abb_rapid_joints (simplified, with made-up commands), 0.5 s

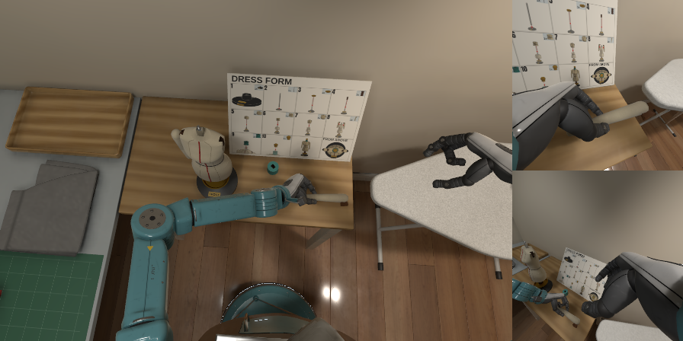R joints 99 70 -58 104 109 -75 40, 458 -262 481, -10 57 -82, 98 17 0, 30, tips 15 16 124, 15 79 126, 6 43 74. L joints 72 19 -97 88 42 -34 110, 489 -84 96, -20 -70 -68, -97 1 26, 6, tips 15 -31 124, 16 -61 125, 6 -45 63. Torso joints 350. Base. Camera 217 65 1095, 33 3 -95, 7 -100 -1
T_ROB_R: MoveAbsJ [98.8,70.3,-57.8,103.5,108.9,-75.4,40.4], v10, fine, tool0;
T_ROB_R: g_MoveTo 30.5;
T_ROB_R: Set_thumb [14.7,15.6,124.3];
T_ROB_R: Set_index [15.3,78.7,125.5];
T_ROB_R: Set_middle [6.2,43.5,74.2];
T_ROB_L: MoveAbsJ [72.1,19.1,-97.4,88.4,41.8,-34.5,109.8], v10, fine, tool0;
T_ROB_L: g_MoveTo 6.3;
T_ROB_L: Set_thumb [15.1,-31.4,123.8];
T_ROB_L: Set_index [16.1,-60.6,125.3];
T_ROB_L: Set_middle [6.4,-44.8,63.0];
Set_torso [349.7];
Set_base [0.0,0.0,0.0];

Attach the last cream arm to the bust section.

T_ROB_R: MoveAbsJ [89.2,67.3,-56.1,101.9,117.8,-64.1,25.5], v100, fine, tool0;
T_ROB_R: g_MoveTo 30.6;
T_ROB_R: Set_thumb [14.9,15.3,124.3];
T_ROB_R: Set_index [14.4,78.2,125.5];
T_ROB_R: Set_middle [6.0,43.9,74.0];
T_ROB_L: MoveAbsJ [77.2,30.5,-96.0,97.4,80.0,-28.1,98.3], v200, fine, tool0;
T_ROB_L: g_MoveTo 0.0;
T_ROB_L: Set_thumb [16.7,-47.9,118.5];
T_ROB_L: Set_index [18.8,-42.9,118.8];
T_ROB_L: Set_middle [6.4,-45.0,63.0];
